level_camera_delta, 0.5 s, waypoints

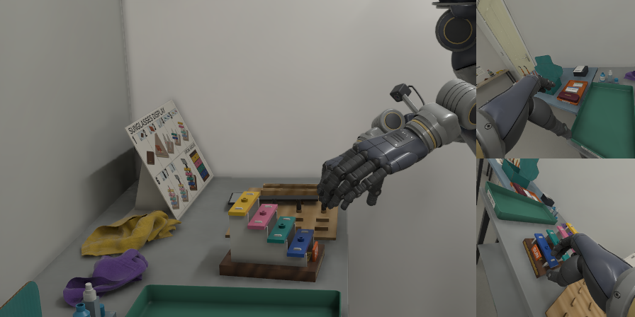R 211 507 1458, -26 95 -16, -83 -30 -47, 31, tips 15 24 124, 24 70 125, 6 70 126, -10 40 66, -22 39 59. L 167 338 1009, -48 87 10, 74 34 58, 96, tips 15 12 123, 21 -106 124, 4 -106 125, -13 -107 122, -28 -104 102. Base. Camera 1438, -1 26 97, 100 4 0

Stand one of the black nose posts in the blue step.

R563521505495474508501t500500500i500501500m500500500r500500500l500500500 L500500500
